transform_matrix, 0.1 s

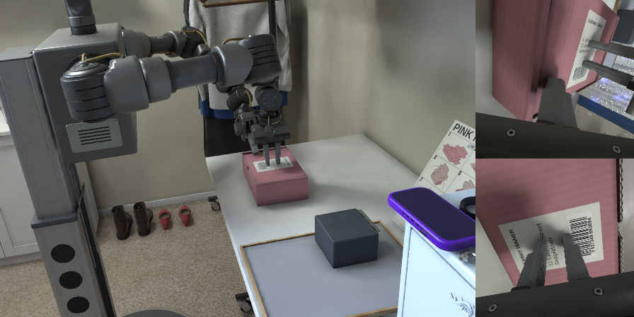R 521 26 906, 2 -1 -100, -100 6 -2, 22. L 490 122 906, 4 -78 -62, -7 -62 78, 0. Base. Camera 189 -1185 1491, 16 90 -41, 97 -21 -8
right matrix: -0.064 -0.998 0.022 0.521 -0.998 0.064 -0.006 0.026 0.005 -0.022 -1.000 0.906; gripper: 0.022
left matrix: 0.997 -0.071 0.037 0.490 -0.016 -0.624 -0.781 0.122 0.078 0.778 -0.623 0.906; gripper: 0.000
base: 0.000 0.000 0.000

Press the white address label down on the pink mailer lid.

right matrix: -0.064 -0.998 0.019 0.522 -0.998 0.064 -0.006 0.027 0.005 -0.019 -1.000 0.903; gripper: 0.037
left matrix: 0.997 -0.067 0.034 0.490 -0.016 -0.629 -0.777 0.122 0.073 0.775 -0.628 0.903
